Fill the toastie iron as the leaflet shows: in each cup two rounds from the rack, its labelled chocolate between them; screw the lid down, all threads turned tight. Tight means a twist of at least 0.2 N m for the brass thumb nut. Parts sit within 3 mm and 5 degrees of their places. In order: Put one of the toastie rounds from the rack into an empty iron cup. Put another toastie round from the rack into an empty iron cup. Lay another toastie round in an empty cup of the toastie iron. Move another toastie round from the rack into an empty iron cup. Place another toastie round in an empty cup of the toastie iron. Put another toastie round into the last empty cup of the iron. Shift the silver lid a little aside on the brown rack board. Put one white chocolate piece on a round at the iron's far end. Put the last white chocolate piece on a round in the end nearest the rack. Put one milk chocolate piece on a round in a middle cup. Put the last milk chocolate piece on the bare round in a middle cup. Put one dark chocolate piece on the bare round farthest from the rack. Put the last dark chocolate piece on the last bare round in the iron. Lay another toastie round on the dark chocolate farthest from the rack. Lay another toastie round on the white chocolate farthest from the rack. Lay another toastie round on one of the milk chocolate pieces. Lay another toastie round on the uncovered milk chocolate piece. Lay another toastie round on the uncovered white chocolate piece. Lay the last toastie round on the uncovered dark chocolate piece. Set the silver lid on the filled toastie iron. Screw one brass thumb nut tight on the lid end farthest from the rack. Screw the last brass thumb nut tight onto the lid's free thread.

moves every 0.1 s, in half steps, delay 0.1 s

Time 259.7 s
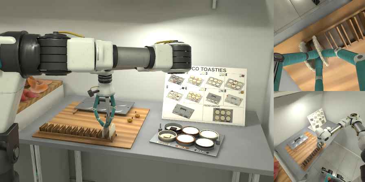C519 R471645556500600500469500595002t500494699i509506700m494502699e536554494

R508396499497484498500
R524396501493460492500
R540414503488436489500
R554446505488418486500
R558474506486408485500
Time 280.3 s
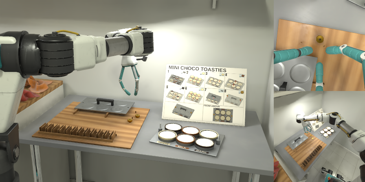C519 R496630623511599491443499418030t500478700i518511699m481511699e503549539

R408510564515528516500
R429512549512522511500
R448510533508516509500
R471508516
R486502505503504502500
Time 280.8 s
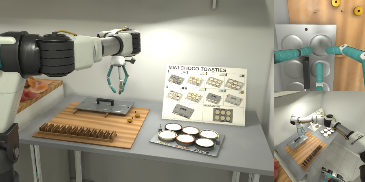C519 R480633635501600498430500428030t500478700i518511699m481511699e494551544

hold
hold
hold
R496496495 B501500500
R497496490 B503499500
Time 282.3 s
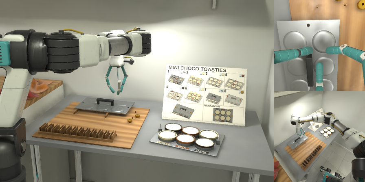C519 R478634636500600500429500430030t500478700i518511699m481511699e505551548

hold
hold
hold
R496486499500512500500t500497500i503502500m497502500
R492476501500526500500t500494500i505503500m495503500
R487472508500550500500t500495500
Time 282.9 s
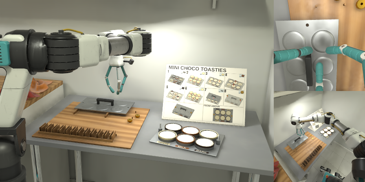C519 R478633636500600500426500432033t500476700i520512699m480512699e505551548

R482480511501570498500
R478488513501584498500
R476494515500590500500e472500517
R476496515500594500500e470498520
R476496515500596500500e470500517
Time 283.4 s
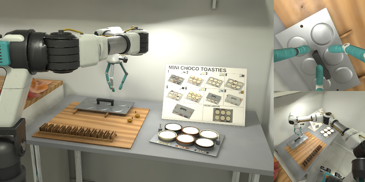C519 R475630639500600500403500474041t500473700i523513699m477514699e502551550

R476498515501596498500e471504516
R476498515501596498500e470504517
R476498515500594500500e468504516
R476496515500594500500e467504518
R476496515500594500500e467504518
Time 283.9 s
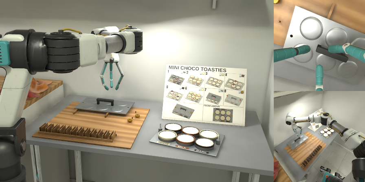C519 R469630643500600499414500551041t500473700i523513699m477514699e495550555

R476496515501596498500e467504518
R476496515501596498500e466504515
R476496515500596500500e464504515
R476500515502594501500e465506517
R478508513500592500500e462510514
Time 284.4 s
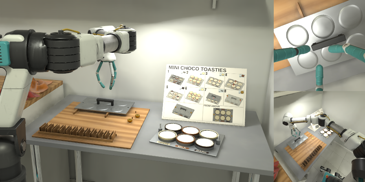C519 R465630647500600499462501592041t500473700i523513699m477514699e489550558

R478532513501586498500e462522514
R482554511501574498500e460532513
R488562506501550498500
R494554501502526501500
R497532498
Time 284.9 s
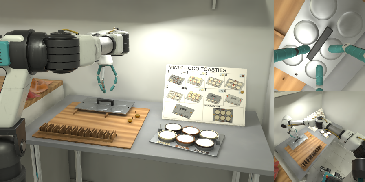C519 R461638650500600499520501598041t500473700i523513699m477514699e482555560

R498514496
hold
hold
hold
R498508496
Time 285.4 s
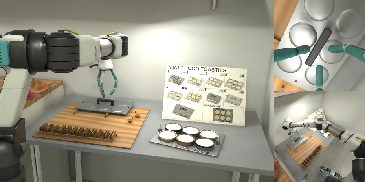C519 R461642650500600500524500597041t500473700i523513699m477514699e482557560

R497518498
R497530498
R496532499
R495532496
R495526496501500498500
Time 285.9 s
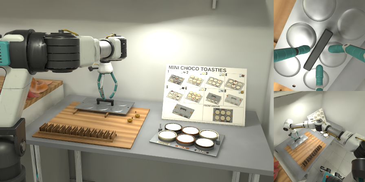C519 R461649650499600500524500597041t500473700i523513699m477514699e480560561

R497516498
hold
hold
Rt500503500i498499500m502499500
Rt500509500i493496500m507496500
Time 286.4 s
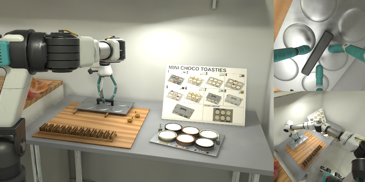C519 R461651651500600500524500597040t500473700i523513699m477514699e479562561

Rt500512500i490494500m510494500
Rt500512500i490494500m510494500
R498496496t500502499i499500500m501499500
Rt500512495i488493495m511493495
Rt500527488i471482484m529482484
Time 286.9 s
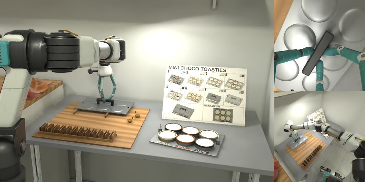C519 R460651650500600500524500597020t500481700i513508699m487508699e479562561

Rt500541481i457473473m543474473
Rt500541480i469474479m532475479
Rt500542480i469472479m531473479
Rt500540482i469471479m530471480
Ri470470479
hold
Ri471470478m529470479
hold
Rt500541481i472469479m528470480
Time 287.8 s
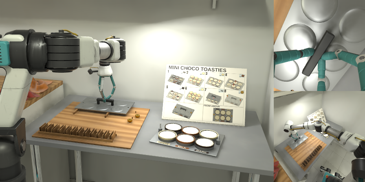C519 R461651651500600500524500597009t500483698i504507696m496507696e479562561

hold
R498492496i473469479m527469480
hold
Ri474468480m525469481
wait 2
R499484494i476467480m524468481
R499476494
R498468496t500542480i477467481m523468482
R496466495
R496470495i478467482m521468483
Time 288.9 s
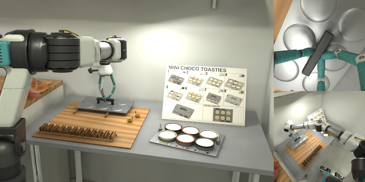C519 R461650650500600500524500597009t500482698i504506696m496507696e481561560

hold
hold
Ri479467482m519468483
hold
R498486496i481467483
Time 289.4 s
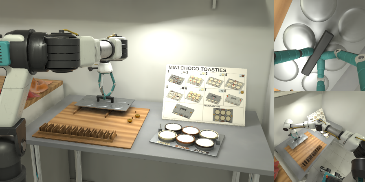C519 R461647650500600500524500597008t500481698i504506696m496506696e481560560

R500470493
R507454488e513478500
R531444468e551472485
R558446446497502500500e582472464
R580454430497504500500e603480449
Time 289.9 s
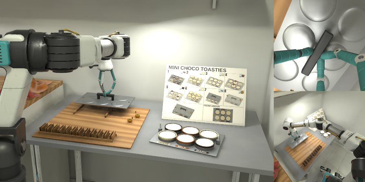C519 R462642649500600500524500597008t500481698i504505696m496505696e486557559

R588462421499506502500e607484440
R590470420e602488433
R590472420500504500500e594488430
R590474420500504500500e586492427
R590476420498504499500e579490424
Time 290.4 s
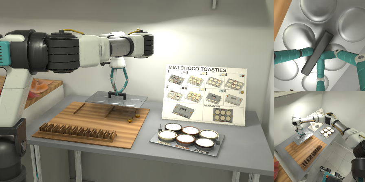C519 R481635633500600500527500596008t500481698i504505696m496505696e509553545

R590478420498504499500t500544479m518468484e573490422
R590480420498504499500e566492424
R590484420500506500500e563494422
R590486420e558494418
R590488420500504500500e552494419
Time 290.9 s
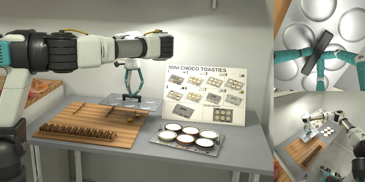C519 R503632614500600501531499595008t500481698i504505696m496505696e529550523

R591490418498504499500e546496417
R591492418497506500500e542496417
R591492418e537494420
R590492420500504500500
R590492420500504500500t500543481i464476475m536477476
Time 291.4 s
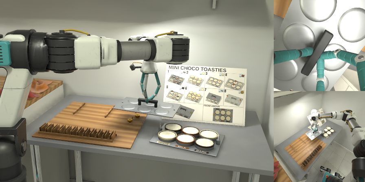C519 R523632597500600500534500594008t500481698i504505696m496505696e539549503

R590492420498506499500
R590490420
R590492420498504499500
R590490420500504500500
R591492418500506500500
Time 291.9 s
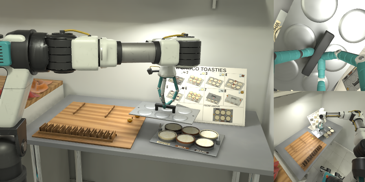C519 R542632581500600500537500593009t500483698i503507696m496507696e543548489

R590494420
R586506424500504500500
R578518431501504498500
R555528449
R531530468
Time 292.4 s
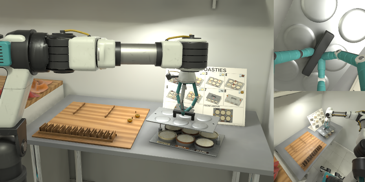C519 R563635564500600501540500591009t500483698i503507696m497507696e544546472

R511520486
hold
hold
hold
hold
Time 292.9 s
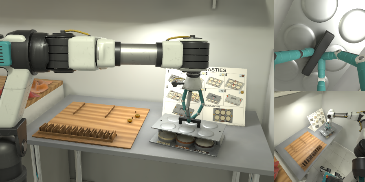C519 R566640561500600501541499591009t500483698i503507696m496507696e544546472

hold
hold
R496492499
R494492501
hold
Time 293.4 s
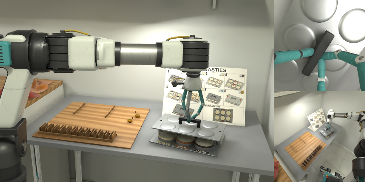C519 R566640561500600501541499591009t500483698i503507696m497507696e544546472

hold
hold
hold
R497496498
R497500498500500503500
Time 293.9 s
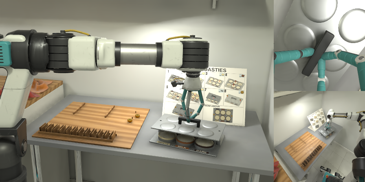C519 R565640561500600501541499591009t500483698i503507696m497507696e544547472

R497504498
R498504496
R497504498
R497502498
R497502498
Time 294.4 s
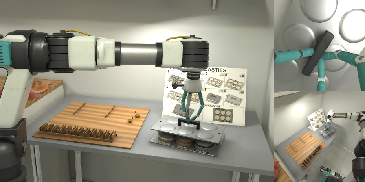C519 R565643561499600501541500591009t500483698i503507696m497507696e544547473

R498504496
R498504496
R497504498
R497504498
R497504498
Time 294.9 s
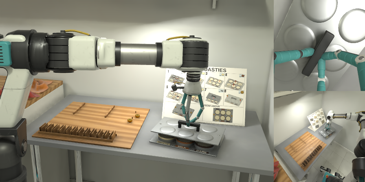C519 R565645561499600501541500591009t500483698i503507696m497507696e544547473

R497504498
R497504498
R497504498
R497504498
R497504498
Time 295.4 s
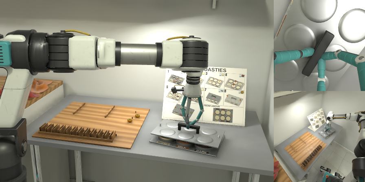C519 R565648561499600501541500591009t500483698i503507696m497507696e544547474

R497502498
hold
hold
R497500498t500532487i472480483m527480483
Rt500511497i490493496m510493496
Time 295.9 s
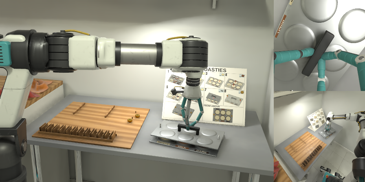C519 R565649561499600501541499591009t500483698i503507696m496507696e544547475

Rt500499500i501500500m500500501
Rt500499500i501501500m499501500
Rt500498500i501500500m499500500
Ri501500499m499500499
Rt500495500i507502500m493503500
Rt500493501i515504502m486504502
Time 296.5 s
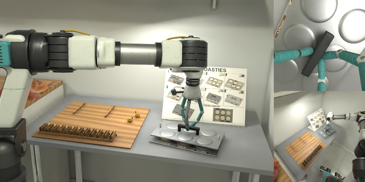C519 R565650561499600501541500591015t500479699i506509696m494509696e544547475

Ri516504503m484504503
Rt500499500i509502502m491502502
R500494497t500502500m497500501
R498478499
R496458499500498500500
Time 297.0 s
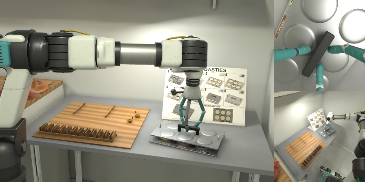C519 R565650561499600501541500591038t500474699i522513699m479513699e544547475

R482438507500488500500
R465430514500476500500
R436444532501454498500m499500500
R410466548501436498500
R393486557500422500500
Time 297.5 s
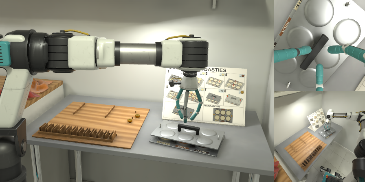C519 R558638565500600501523499597037t500475699i522513699m478513699e544547475

R388496561500418500500
R388502561500416500500
R388504561500418500500
R386508560500418500500e487510578
R386510560500418500500e482510579
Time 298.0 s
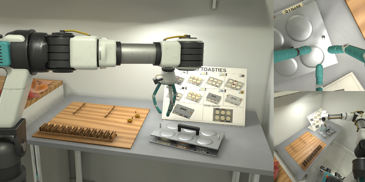C519 R537638577499600500468499595037t500475699i522513699m478513699e543549486

R388510561501416498500e479508579
R389514559500418500500e475508581
R389516559500418500500
R390520558500420500500
R399530552500426500500
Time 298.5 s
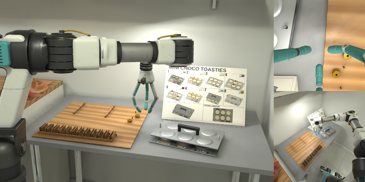C519 R511642593500600500415500553037t500475699i522513699m478513699e537551508

R413542543500438500500
R441546529502458501500
R466542515502476501500
R488526506
hold
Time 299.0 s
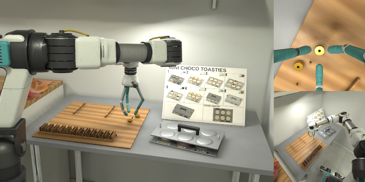C519 R496651601500600499402500519037t500475699i522513699m478513699e531555518

hold
R497496498501500498500
hold
hold
R500512497
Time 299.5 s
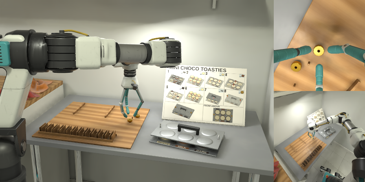C519 R496652601500600500402500519037t500475699i522513699m478513699e531555519

R501528498
R501540498
R500538500
R498526499
hold
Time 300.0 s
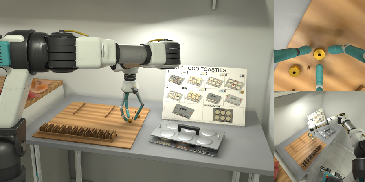C519 R497659601500600500402500519037t500475699i522513699m478513699e530558520

hold
Rt500503500i499499500m502499500
Rt500508500i494496500m507496500
Rt500501500i500499500m501499500
Rt500505498i494496498m507496498
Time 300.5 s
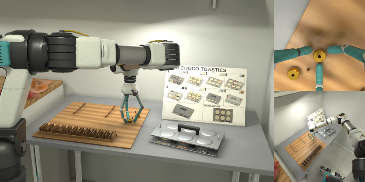C519 R497660601500600500402500519032t500479699i520512699m480511699e530558520

Rt500502500i499500500m502499500
Rt500504501i497499501m503498501
Rt500497501m498501501
Ri497498501
Rt500501500i500499500m501500500
